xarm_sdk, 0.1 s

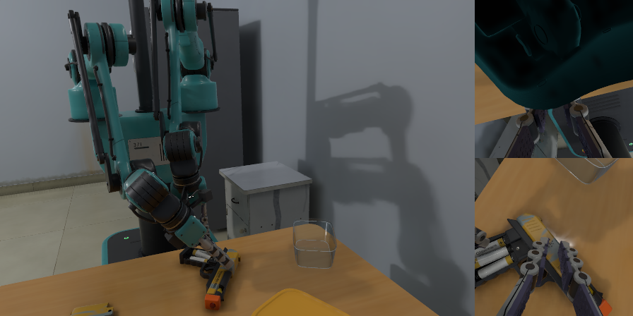R 598 71 50, -7 61 -79, 99 11 -1, 18. L 500 39 63, -10 14 -99, -19 -97 -11, 19. Camera 1272 -140 483, -90 34 -26, 36 93 -3
right.set_servo_cartesian([597.8, 70.7, 50.4, -179.5, -38.2, 96.1])
right.set_gripper_position(129)
left.set_servo_cartesian([499.7, 38.6, 63.3, -173.4, 7.0, -10.3])
left.set_gripper_position(138)

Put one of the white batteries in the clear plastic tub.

right.set_servo_cartesian([598.1, 71.8, 44.8, -180.1, -37.8, 96.3])
right.set_gripper_position(131)
left.set_servo_cartesian([501.0, 36.7, 63.8, -173.3, 4.8, 8.7])
